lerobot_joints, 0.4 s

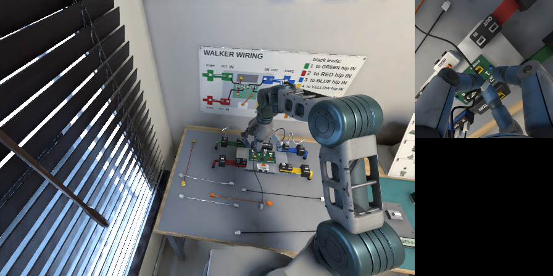R joints 43 -67 37 87 0 56 22, 589 72 145, 1 0 -100, 100 5 1, 3, tips 0 -14 156, 30 0 157, 0 8 156, -102 0 153. Torso joints 579. Base. Camera 17 178 807, 65 13 -75, 19 -98 0
{"j1.pos": 42.6, "j2.pos": -67.0, "j3.pos": 37.0, "j4.pos": 86.8, "j5.pos": 0.1, "j6.pos": 55.7, "j7.pos": 21.7, "grip.pos": 2, "thumb_x.pos": 0.0, "thumb_y.pos": -13.5, "thumb_z.pos": 155.8, "index_x.pos": 30.2, "index_y.pos": 0.0, "index_z.pos": 157.3, "middle_x.pos": 0.0, "middle_y.pos": 8.0, "middle_z.pos": 155.7, "ring_x.pos": -101.8, "ring_y.pos": 0.0, "ring_z.pos": 153.2, "t1.pos": 578.6, "forward.pos": 0.0, "left.pos": 0.0, "turn_left.pos": 0.0}

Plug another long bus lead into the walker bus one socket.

{"j1.pos": 47.1, "j2.pos": -75.6, "j3.pos": 28.5, "j4.pos": 99.0, "j5.pos": 0.0, "j6.pos": 52.1, "j7.pos": 25.8, "grip.pos": 0, "thumb_x.pos": 0.0, "thumb_y.pos": 6.4, "thumb_z.pos": 144.0, "index_x.pos": 30.3, "index_y.pos": 0.0, "index_z.pos": 157.2, "middle_x.pos": 0.0, "middle_y.pos": -23.2, "middle_z.pos": 131.9, "ring_x.pos": -101.8, "ring_y.pos": 0.0, "ring_z.pos": 153.2, "t1.pos": 578.6, "forward.pos": 0.0, "left.pos": 0.0, "turn_left.pos": 0.0}
